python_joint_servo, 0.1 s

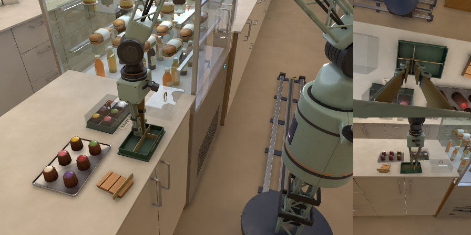R joints -22 46 109 0 25 20, 712 273 42, 0 0 -100, -3 100 0, 18. Torso joints 269. Base. Camera 282 1014 748, 27 -74 -61, -94 -35 1
arm.servo_j([-0.381, 0.798, 1.911, -0.002, 0.434, 0.351])
arm.gripper.move(0.018)
torso.move(0.269)
base.move(0.000, 0.000, 0.000)

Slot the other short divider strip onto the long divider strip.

arm.servo_j([-0.386, 0.773, 1.908, -0.002, 0.461, 0.339])
